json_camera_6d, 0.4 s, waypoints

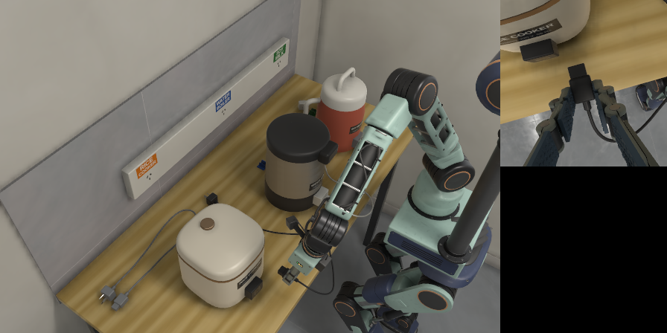R 113 286 1310, -21 54 81, 61 -58 54, 26. Base. Camera 1273, 1 -69 -73
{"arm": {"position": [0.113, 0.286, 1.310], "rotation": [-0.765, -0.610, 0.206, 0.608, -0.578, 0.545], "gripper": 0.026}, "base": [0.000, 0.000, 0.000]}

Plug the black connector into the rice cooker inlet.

{"arm": {"position": [0.089, 0.334, 1.319], "rotation": [-0.746, -0.630, 0.217, 0.634, -0.570, 0.523], "gripper": 0.000}, "base": [0.000, 0.000, 0.000]}
